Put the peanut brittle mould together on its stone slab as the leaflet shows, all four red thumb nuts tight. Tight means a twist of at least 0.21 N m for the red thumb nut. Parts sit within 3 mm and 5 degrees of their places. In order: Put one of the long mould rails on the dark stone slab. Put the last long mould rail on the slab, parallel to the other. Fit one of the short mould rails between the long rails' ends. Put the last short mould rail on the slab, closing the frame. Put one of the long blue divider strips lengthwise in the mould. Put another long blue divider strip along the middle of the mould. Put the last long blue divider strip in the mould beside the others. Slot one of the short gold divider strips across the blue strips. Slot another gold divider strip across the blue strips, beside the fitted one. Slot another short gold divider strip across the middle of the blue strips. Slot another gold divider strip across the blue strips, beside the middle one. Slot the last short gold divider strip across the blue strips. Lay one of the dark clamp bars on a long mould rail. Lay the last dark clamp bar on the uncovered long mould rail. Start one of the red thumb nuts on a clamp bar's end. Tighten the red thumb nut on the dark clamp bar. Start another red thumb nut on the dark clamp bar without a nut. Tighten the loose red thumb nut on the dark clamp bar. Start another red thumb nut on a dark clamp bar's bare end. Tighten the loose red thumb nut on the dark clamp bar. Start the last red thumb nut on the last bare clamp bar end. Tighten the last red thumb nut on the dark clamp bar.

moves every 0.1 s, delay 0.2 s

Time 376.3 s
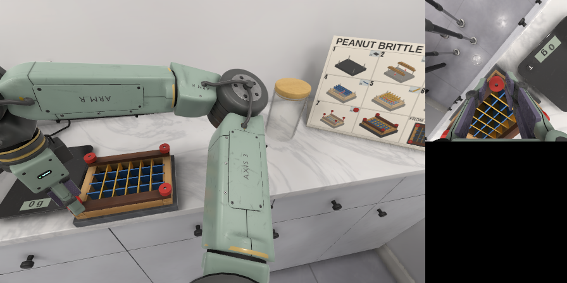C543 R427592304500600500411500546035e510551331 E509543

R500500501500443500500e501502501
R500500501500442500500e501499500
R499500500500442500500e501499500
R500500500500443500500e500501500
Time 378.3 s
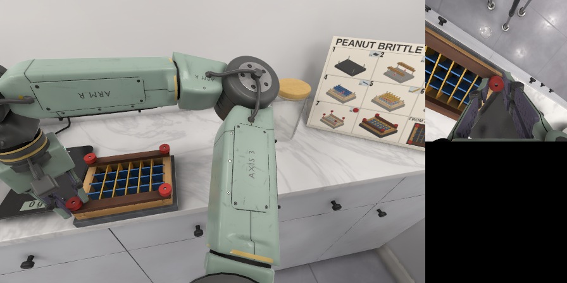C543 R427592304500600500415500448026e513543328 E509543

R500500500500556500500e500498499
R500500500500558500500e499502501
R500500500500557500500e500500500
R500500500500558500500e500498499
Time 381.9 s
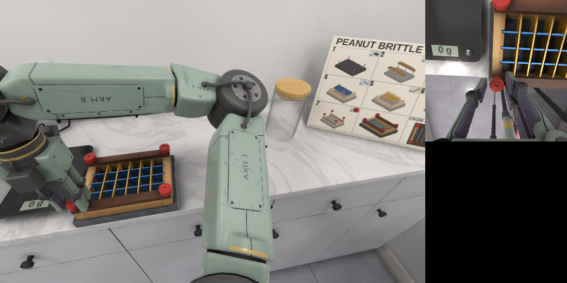C543 R427592304500600500590500543035e510552331 E509543

R500500500500443500500e500501501
R500500500500443500500e501499500
R501500500500443500500e501501500
R501500500500443500500e501500500
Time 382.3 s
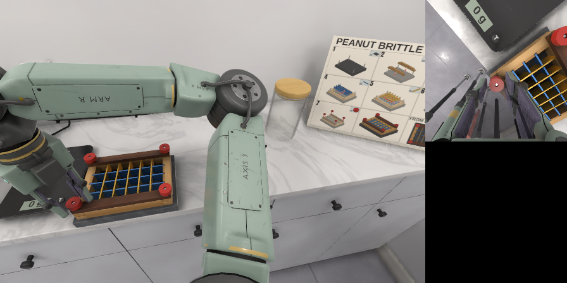C543 R427592304500600500527500596035e510552331 E509543

R500500500500444500500e501499500
R500500500500444500500e500500500
R500500500500444500500e502500500
R500500500500443500500e500502501
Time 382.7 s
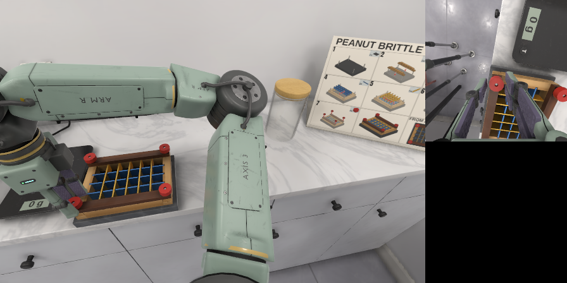C543 R427592304500600500447500585035e510552331 E509543

R500500500500443500500e501499500
R500500500500442500500e501500500
R501500501500443500500e501501500
R500500501500442500500e501499499
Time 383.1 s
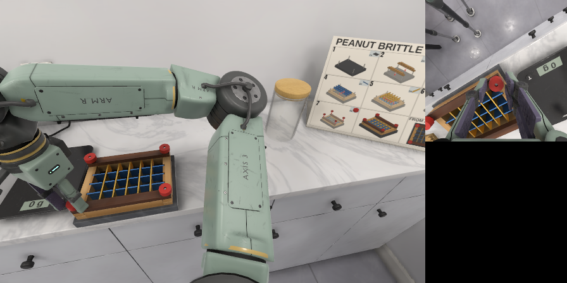C543 R427592304500600500401500517035e510552331 E509543

R500500500500442500500e500503501
R500500500500443500500e500500500
R500500500500445500500e500500500
R500500500500450500500e501497499
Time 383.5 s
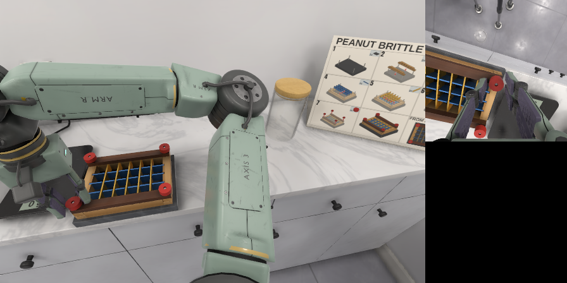C543 R427592304500600500422500437035e511552331 E509543

R499500500500459500465e499502501
R499500501500475500500
hold
R500500500
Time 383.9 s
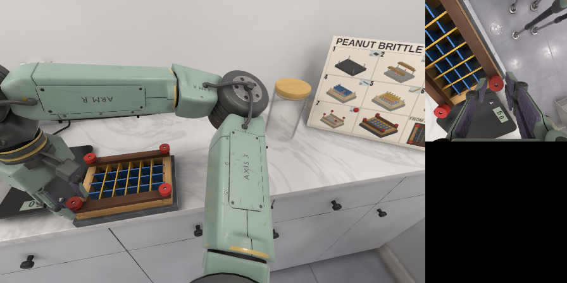C543 R427592304500600500478500402032e510553332 E509543

hold
hold
R500500500500503500500
R501500500500516500500
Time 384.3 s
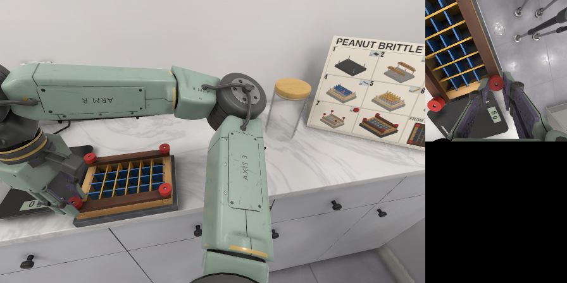C543 R427592304500600500481500402025e510553332 E509543

R501500500500531500500
R501500500500543500500
R501500500500550500500
R501500499500554499500e504484493
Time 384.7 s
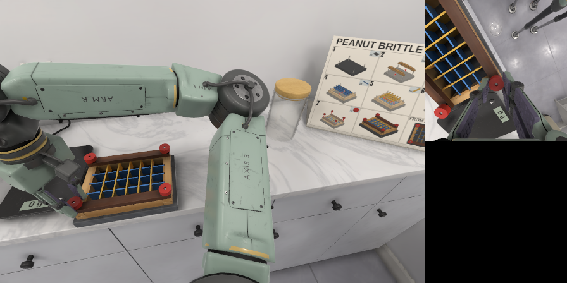C543 R427592304499600500452500412025e512548330 E509543

R501500499500555499500e501491496
R501500499500555500500e500498499
R500500499500554500500e499502501
R500500499500554500500e499498499
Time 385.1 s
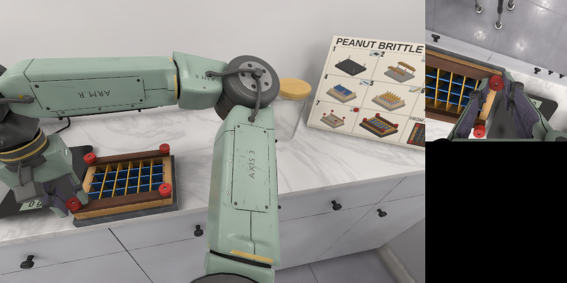C543 R427592304500600500404500472025e513544328 E509543

R500500499500554500500e500497499
R500500499500555500500e499499500
R500500499499555500500e498503501
R499500499499554500500e500498499
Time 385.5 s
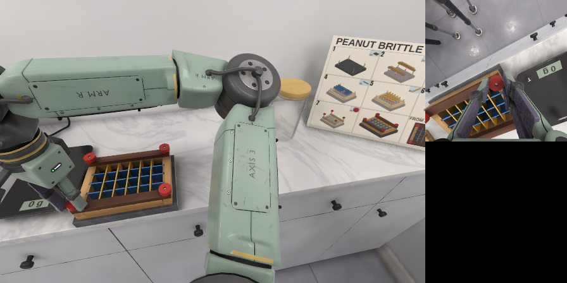C543 R427592304500600501413500549025e513543328 E509543

R499500499500553500500e499498499
R499500499500549500500e499500500
R499500499500545500500e499502501
R499500499500536500500
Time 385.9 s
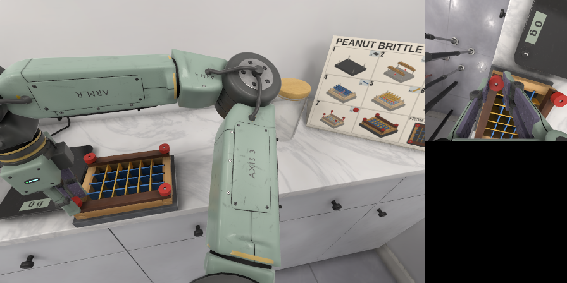C543 R427592304500600500473500596025e513543328 E509543

R499500500500528500500e500501501
R499500500500526500500e498507504
R499500500500526500500
R499500500500525501500
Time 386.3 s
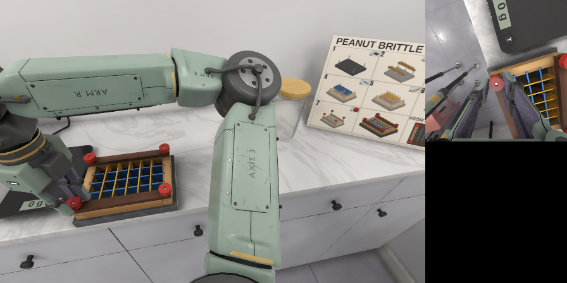C543 R427592304501600500523500597025e513544328 E509543

R499500500500524501500e502499499
R500500500500524500500e498507503
R500500500500525500500
R500500499500525500500e501498499
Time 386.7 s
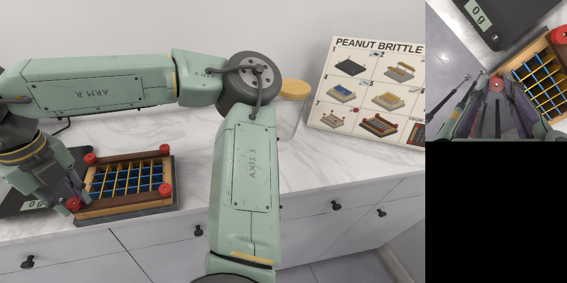C543 R427592304500600500556500583026e513544328 E509543

R500500499500526500500e498504502
R500500499499525499500
R500500498499524500500e501495498
R500500498499525500500e501497498
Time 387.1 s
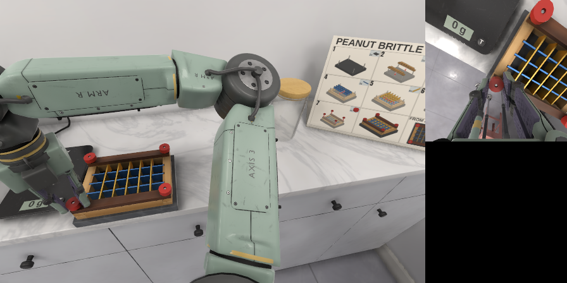C543 R427592304500600501582500557026e513543328 E509543

R500500498499525500500e499505502
R500500499499525500500e499503501
R499500500500524500500
R500500500500516500500
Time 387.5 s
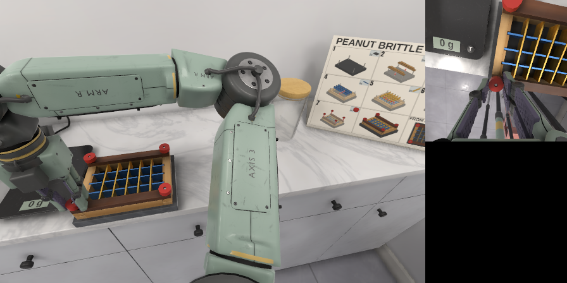C543 R427592304500600500597500525026e513543328 E509543

R500500500
hold
hold
R500500500500507500500e498507504
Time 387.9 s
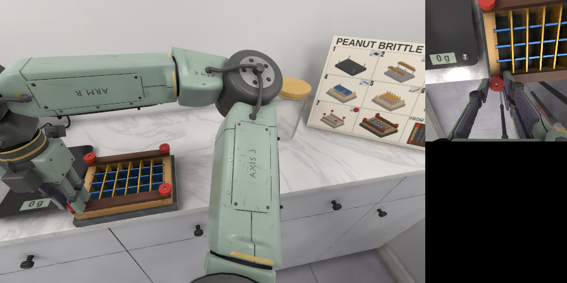C543 R427592304500600500600500507026e514542327 E509543

R500500500500514500500e496512506
R500500500500517500500
R500500499500516500500
R500500499500510500500
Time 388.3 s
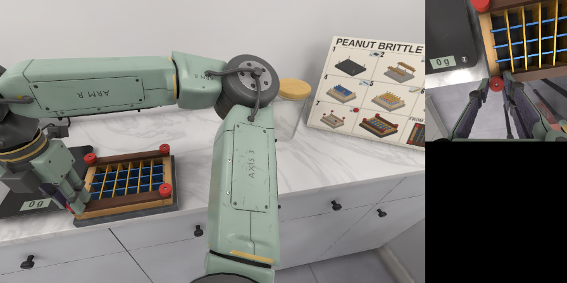C543 R427592304500600500600500495026e513544328 E509543

hold
hold
R500500499500500500515
R500500499500500500514
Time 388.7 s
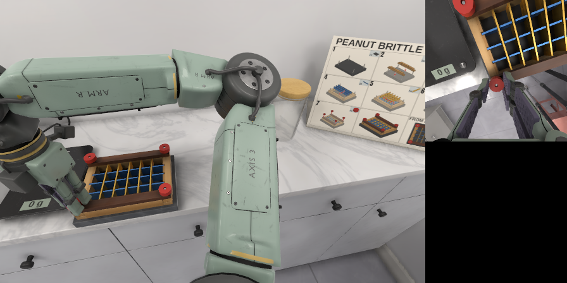C543 R427592304500600500599500483025e513543327 E509543

hold
hold
hold
hold
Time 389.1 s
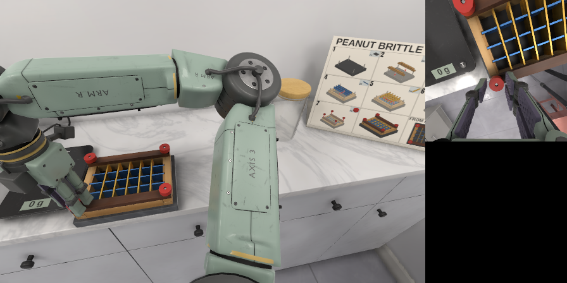C543 R427592304500600500599500483039e513543327 E509543

R500494500
R500487500
R500478500e498495498
R499471500
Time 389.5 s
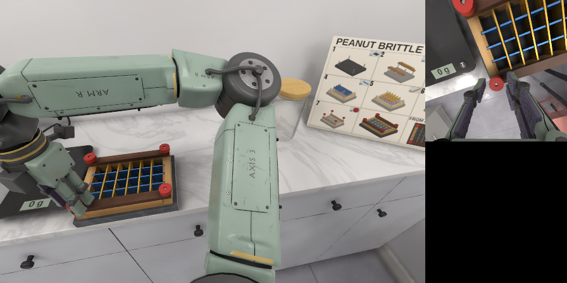C543 R427590304500600500599500483040e513542327 E509543

R500462500
R500456500
R500463500
R500475500
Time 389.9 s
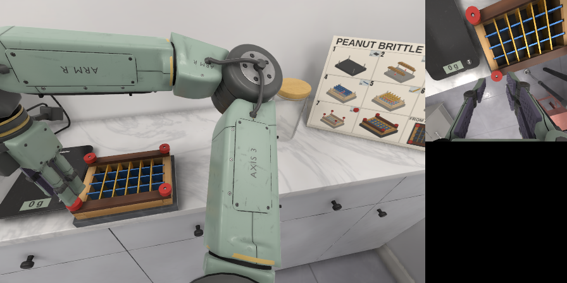C543 R427576304500600500599500483040e512536324 E509543

R500488500
hold
R500500500
hold
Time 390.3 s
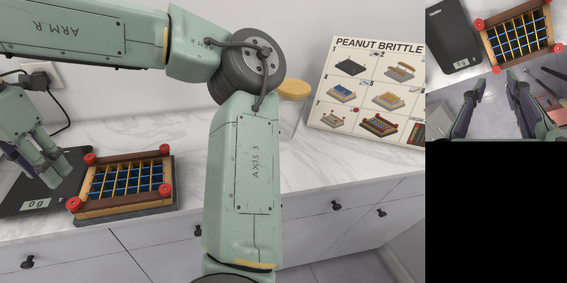C543 R427567304500600500599500483040e511533322 E509543

hold
hold
hold
hold
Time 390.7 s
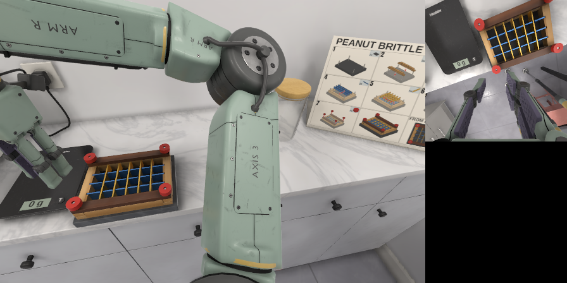C543 R427567304500600500599500483040e511533322 E509543

hold
hold
hold
hold
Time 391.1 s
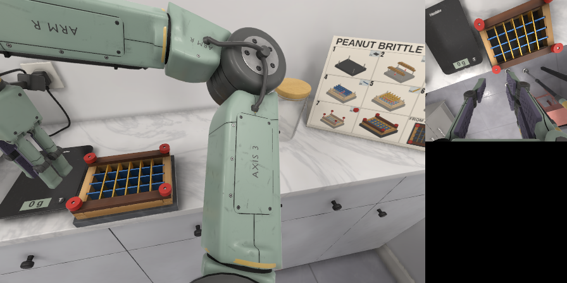C543 R427567304500600500599500483040e511533322 E509543

done
